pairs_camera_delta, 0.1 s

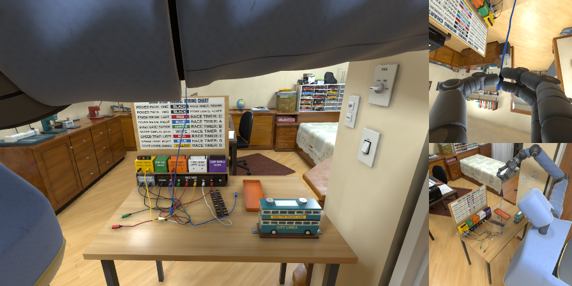R -98 -373 605, -70 46 55, -47 29 -83, 3, tips 0 -14 159, 15 10 159, -15 13 161. Base. Camera 556, -2 -95 -31

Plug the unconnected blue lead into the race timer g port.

position x=-29 y=+12 z=-35 rotation rx=-1.2 ry=-4.1 rz=-1.8 grip=-2 thumb thumb_x=+0 thumb_y=+13 thumb_z=-8 index index_x=+0 index_y=-9 index_z=-5 middle middle_x=+0 middle_y=-12 middle_z=-6 | base forward=+0 left=+0 turn_left=+0.0
